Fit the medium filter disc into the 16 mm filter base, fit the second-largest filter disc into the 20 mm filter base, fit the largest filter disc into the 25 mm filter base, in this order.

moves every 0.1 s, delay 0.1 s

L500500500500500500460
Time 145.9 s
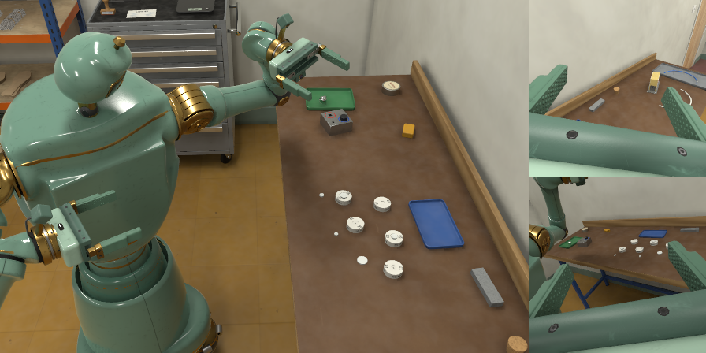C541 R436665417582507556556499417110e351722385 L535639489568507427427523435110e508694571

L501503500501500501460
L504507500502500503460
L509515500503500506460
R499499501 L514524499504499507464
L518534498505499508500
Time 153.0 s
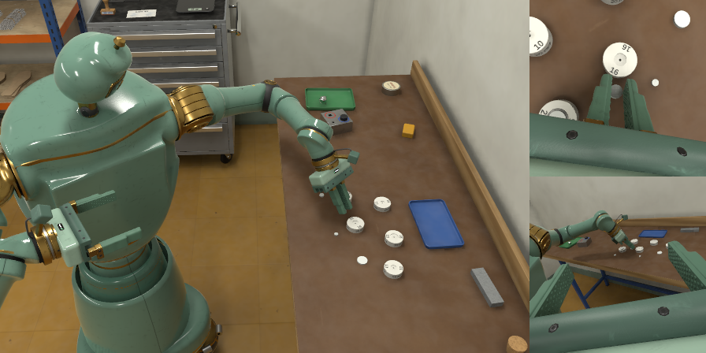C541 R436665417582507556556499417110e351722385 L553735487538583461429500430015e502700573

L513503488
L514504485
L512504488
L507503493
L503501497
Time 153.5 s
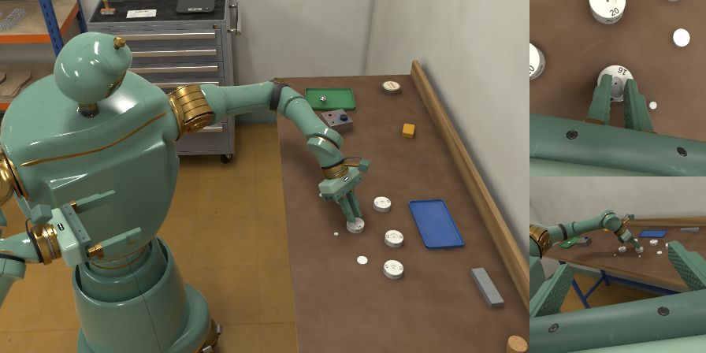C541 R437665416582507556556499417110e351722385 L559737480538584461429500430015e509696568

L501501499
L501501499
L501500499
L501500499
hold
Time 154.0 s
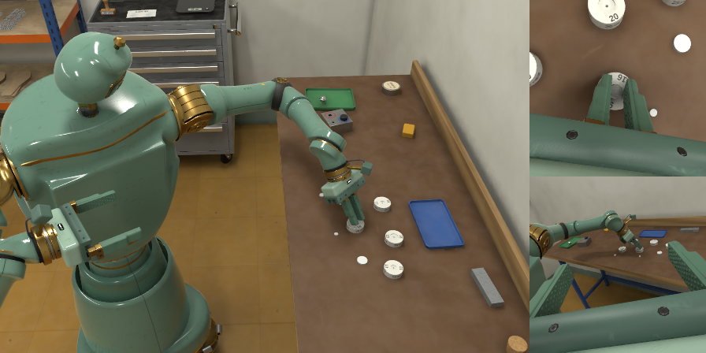C541 R436665417582507556556499417110e351722385 L560738479539583461429500430015e510695567

L500500499499500499500
L500500500497500497500
L500500500494500494500
L500500501492500492500
L499500501492500491500
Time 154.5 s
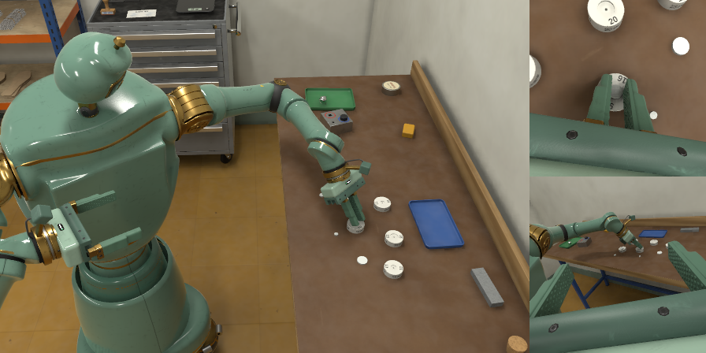C541 R436665417582507556556499417110e351722385 L561738479542580457429499430015e508698569

L499500501492500491500
L499499501494500494500
hold
hold
hold
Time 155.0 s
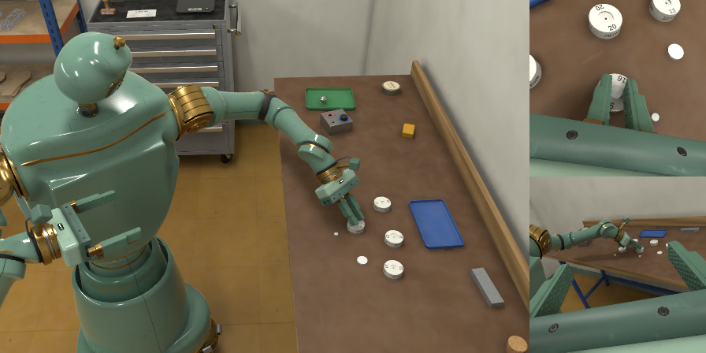C541 R436665417582507556556499417110e351722385 L560738479551569448429500430015e500707572

hold
L500499500500500500514
L500498500
hold
L499499500
hold
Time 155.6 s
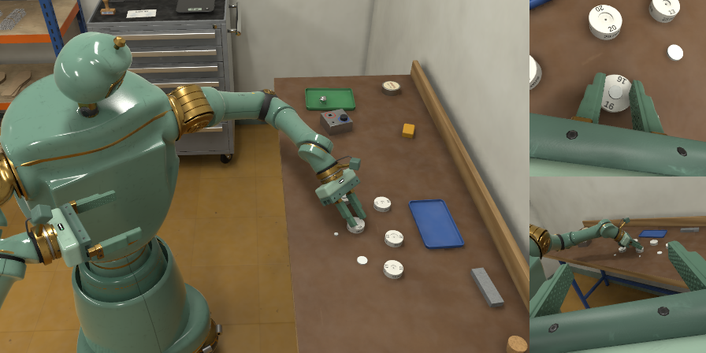C541 R436665417582507556556499417110e351722385 L560737479551569449429500430029e500707572

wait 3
L500496500
L499491501
L497483507500501500500
L495477516
L490479530500501501500
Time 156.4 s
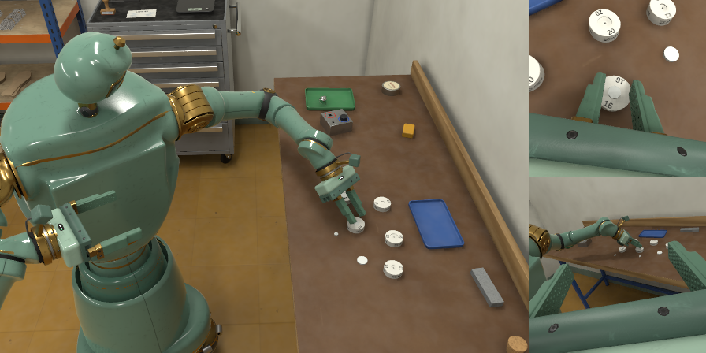C541 R437665416582507556556499417110e351722385 L560734480550569448429500430029e500706573

L485486544501501501500
L482495552501502501500
L482502552
L484508545501501501500
L487511536501502501500
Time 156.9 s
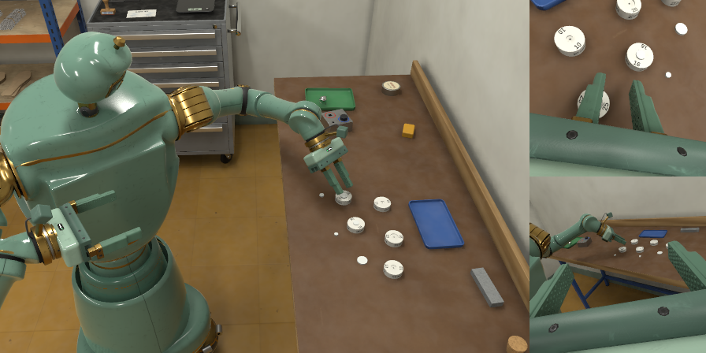C541 R436665417582507556556499417110e351722385 L552728502548570447427499432029e480709583

L492512525
L495510516
L497505507
hold
hold
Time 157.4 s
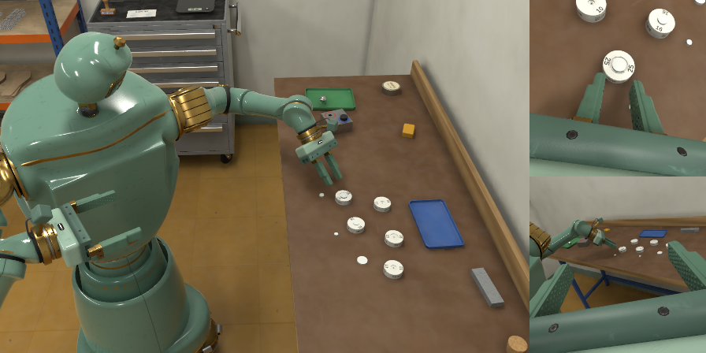C541 R436665417582507556556499417110e351722385 L548733514547571447426499433029e467711587

L500500501
hold
L501500499
L504501495
L509502490
L514505484
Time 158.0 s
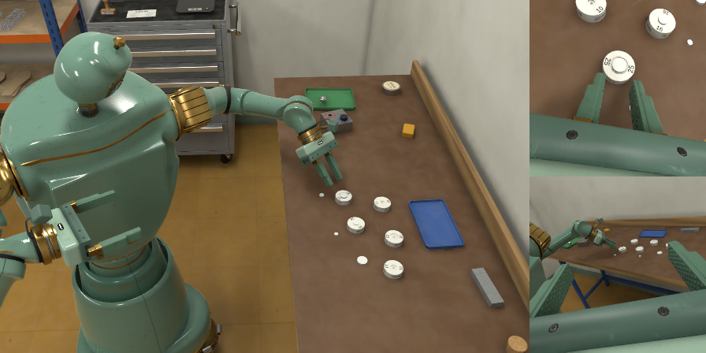C541 R436665417582507556556499417110e351722385 L549733513547571447426500433029e468711586

L517508481
L512508485
L506506493
L502505498
L500504500
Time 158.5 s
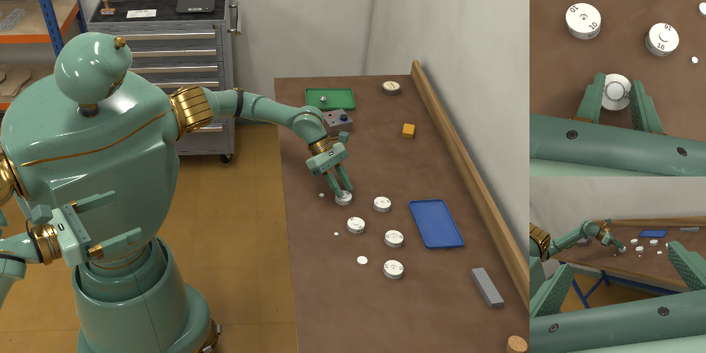C541 R437665417582507556556499417110e351722385 L555737506547571447426499433029e477712583

hold
hold
L500500500
hold
L500500500500501500491
hold
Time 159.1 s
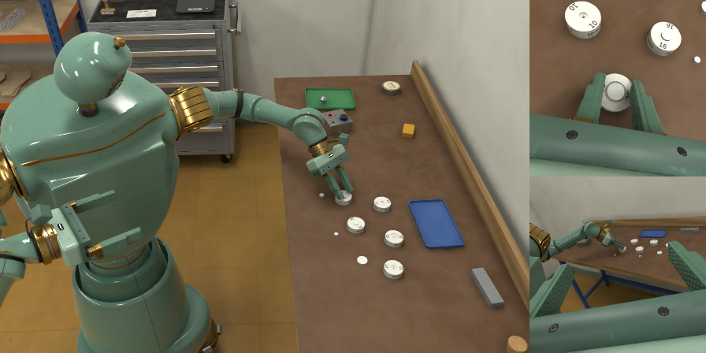C541 R436665417582507556556499417110e351722385 L556738505547571447426500433029e477712583

hold
hold
L500500500500500500497
hold
L500500500500500500496
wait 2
L500496500
L500492499
L504484494501500501500
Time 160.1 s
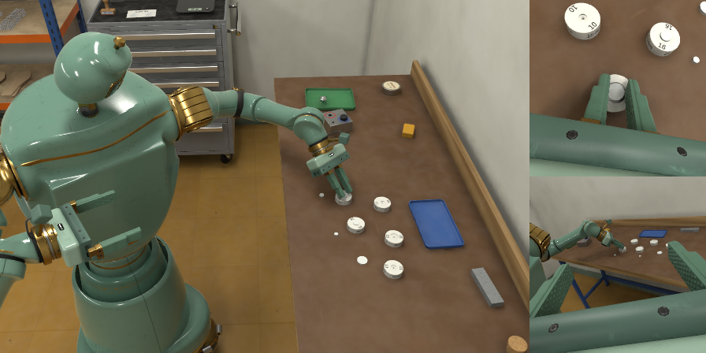C541 R436665417582507556556499417110e351722385 L556737505547571447425500434019e477712583

L509479486503500502500
L519481473504501503500
L527487462505502504500e557470479
L531496455505502504500e559465472
L530503455505501504500e554461468
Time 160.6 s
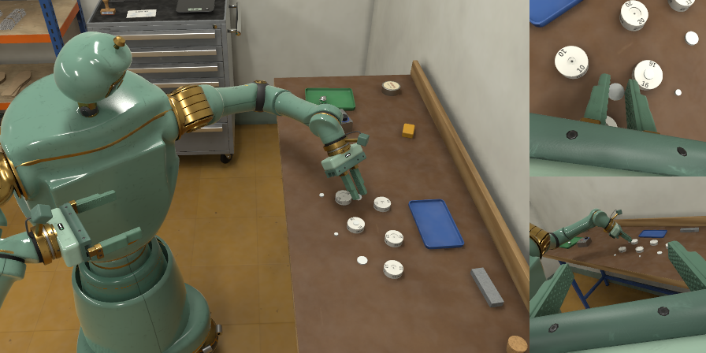C541 R437665417582507556556499417110e351721385 L565729492541577451424500435019e495703578

L526508461504501504500e544461468
L521510469504502503500e535459469
L514510480504502502500
L508509489503501502500
L504505496
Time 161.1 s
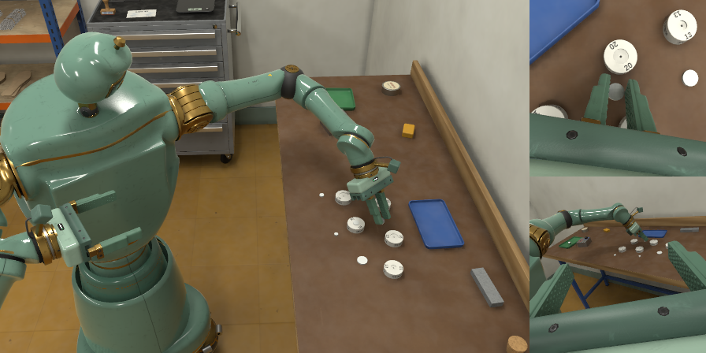C541 R437665417582507556556499417110e351722385 L576734476535583457422500437019e518681562

hold
hold
hold
L503501495
L508502489
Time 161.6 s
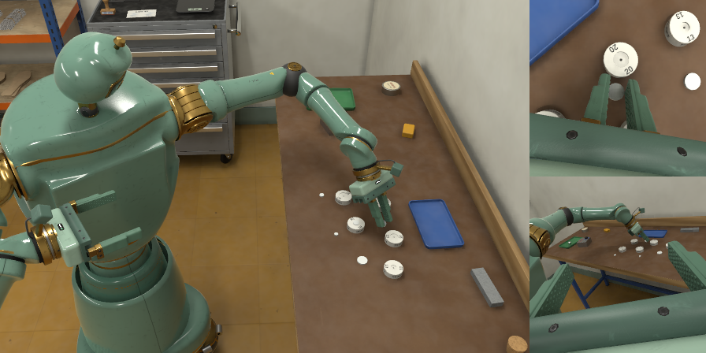C541 R436665417582507556556499417110e351722385 L577735475534583457422500437019e519678559

L512503485
L513504483
L510503487
L506502492
hold
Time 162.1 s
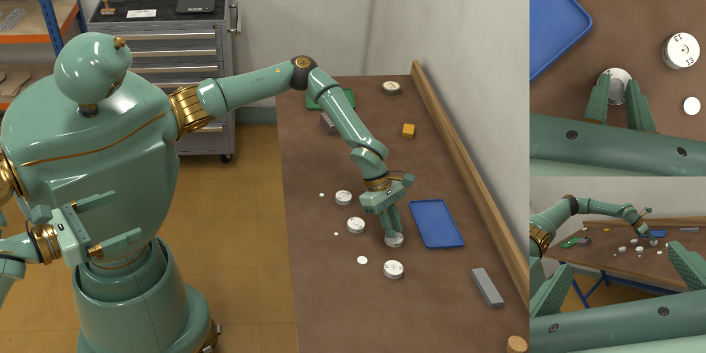C541 R437665416582507556556499417110e351722385 L582737468534584457422500437019e525667548

L501500499
L501501499
hold
L500500499
L500500499
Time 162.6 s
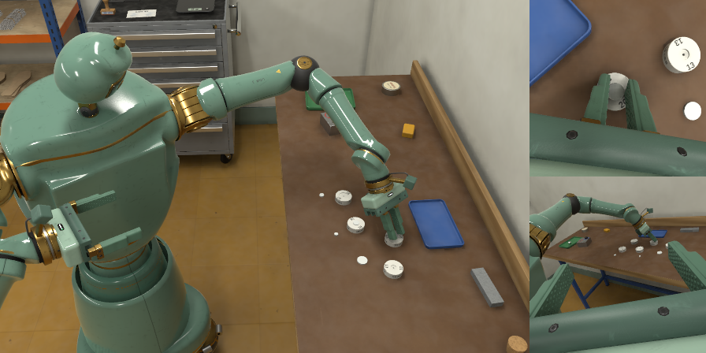C541 R436665416582507556556499417110e351722385 L583738467534583457422500437019e525666546

L501500500498500499500
L501500500496500497500
L500500501494500495500
L499500501493500494500
L499500501492500493500
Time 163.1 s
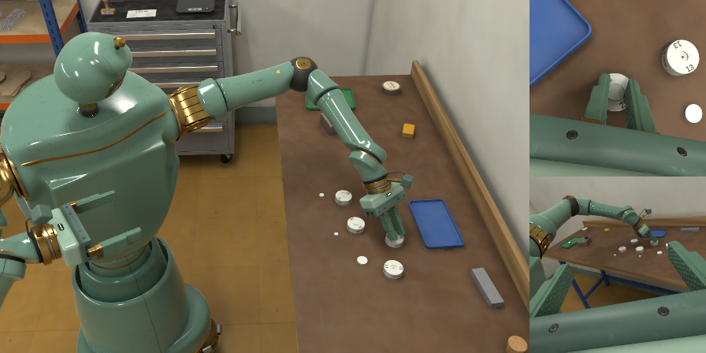C541 R436665417582507556556499417110e351722385 L583738467539579452422500437019e525668548

L499500500492500493500
L499500500494500496500
hold
hold
L500500500501500500515
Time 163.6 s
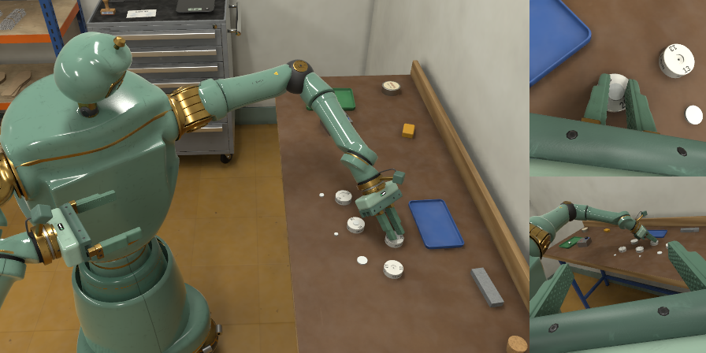C541 R436665417582507556556499417110e351722385 L583738467544571445422499437019e522673554

L500499500
hold
hold
L499499501
hold
hold
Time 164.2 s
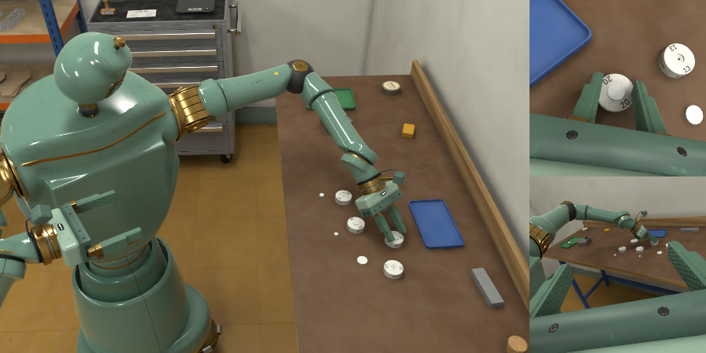C541 R436665417582507556556499417110e351722385 L583738467544571445422500437034e522673554

L500499500
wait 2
L500497500
L499492500
L496485499499502500500
L491479498499505500500
L478480496500506500500
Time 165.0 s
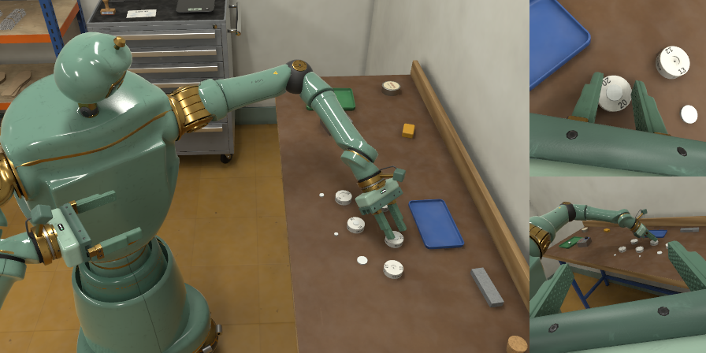C541 R437665416582507556556499417110e351722385 L583735466544571445422500438034e522674555

L466484492500507500500
L460491490500508500500
L458499490500509500500
L463506491500509500500
L470510493499508500500
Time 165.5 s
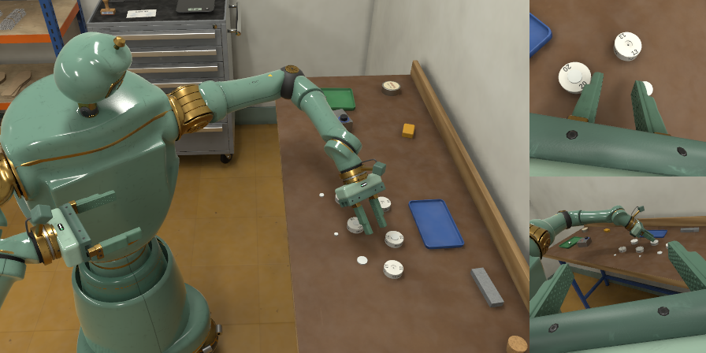C541 R436665417582507556556499417110e351722385 L566728462536571439414500449034e517683562

L480510495499507500500e498501503
L488508497500506500500
L494504499
hold
hold
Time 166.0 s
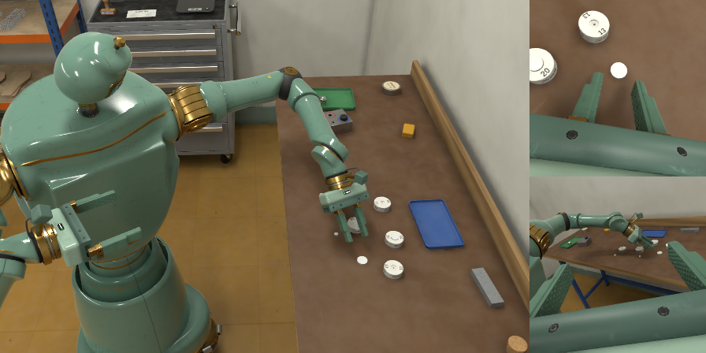C541 R436665417582507556556499417110e351722385 L556733460529570435409500459034e516684563

hold
L501501495
L503503490
L506507485
L508511482
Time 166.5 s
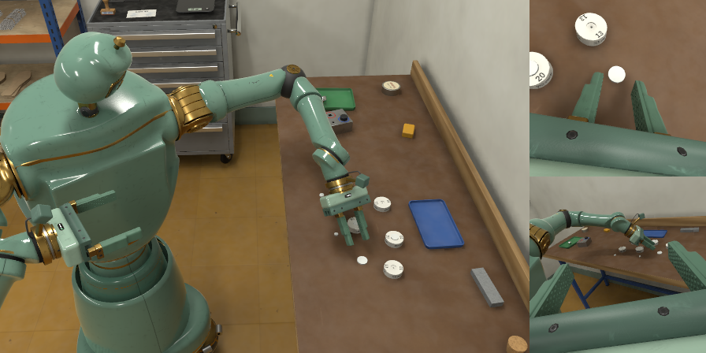C541 R436665417582507556556499417110e351722385 L557734457529570435409500459034e518681561

L507514483
L505515487
L502512493
L500508497
L500505500
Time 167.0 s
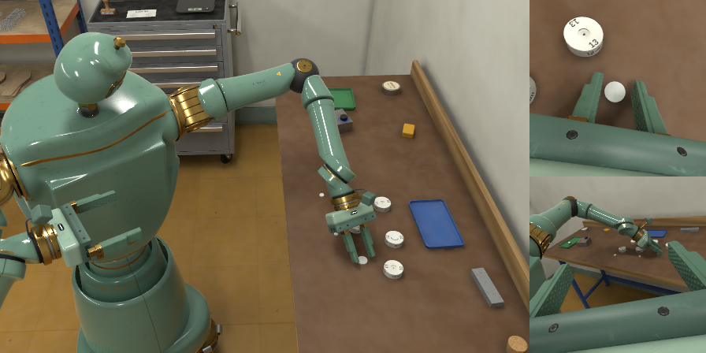C541 R437665417582507556556499417110e351722385 L560741450529571435409500459034e525669548

L500504500
hold
hold
L500501500
hold
L500501500500500500492
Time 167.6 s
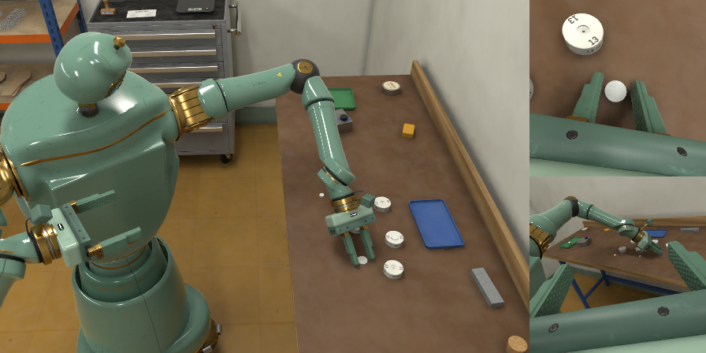C541 R436665417582507556556499417110e351722385 L560742450529570435409500459034e525669547

L500499500
L500498500
hold
L500498501
hold
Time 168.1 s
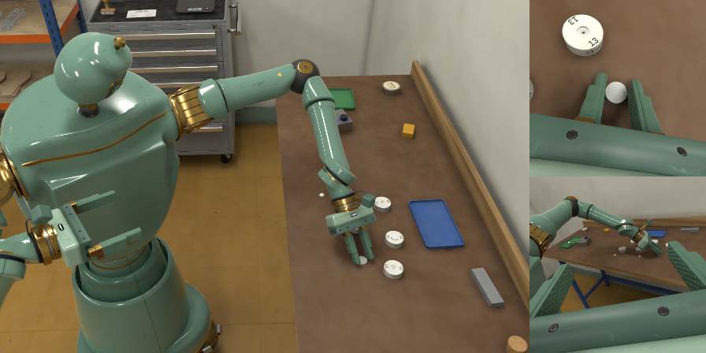C541 R437665416582507556556499417110e351722385 L560742450529570435409500459026e525669547

hold
hold
hold
L499499500500500500496
hold
L500499500500500500496
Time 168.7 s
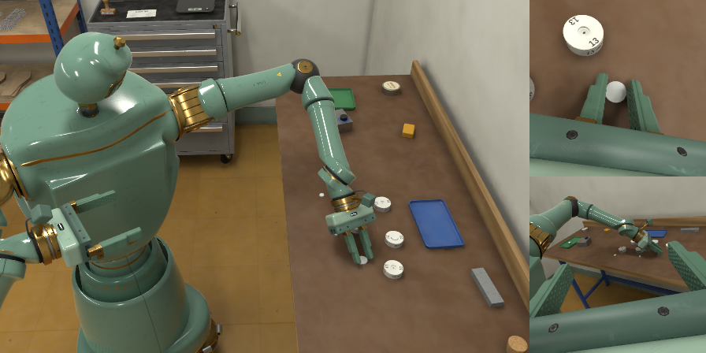C541 R436665417582507556556499417110e351722385 L560741450529570435409500459024e525669547

hold
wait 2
L499496501
L499491501
L499482504501499501500
L499475510501497501500
